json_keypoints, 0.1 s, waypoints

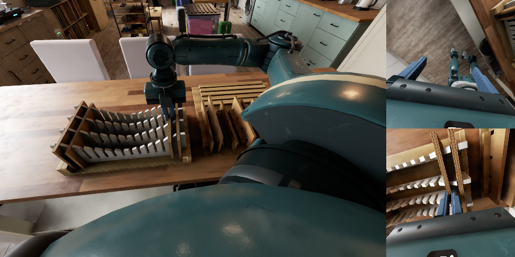R 395 -262 112, 1 0 -100, -63 -77 -1, 7. L 318 243 295, 0 0 -100, 0 -100 0, 110. Base. Head -46 49. Camera 84 -56 467, 46 -47 -75, -72 -70 0
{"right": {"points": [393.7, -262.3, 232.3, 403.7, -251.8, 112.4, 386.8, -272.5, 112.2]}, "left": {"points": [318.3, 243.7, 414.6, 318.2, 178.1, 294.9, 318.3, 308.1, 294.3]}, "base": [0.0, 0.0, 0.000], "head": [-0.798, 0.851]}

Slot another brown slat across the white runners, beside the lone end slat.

{"right": {"points": [395.2, -262.5, 225.4, 401.7, -254.5, 105.4, 389.0, -270.0, 105.3]}, "left": {"points": [318.3, 243.0, 414.6, 318.3, 177.9, 294.6, 318.3, 307.9, 294.6]}, "base": [0.2, -0.1, -0.001]}
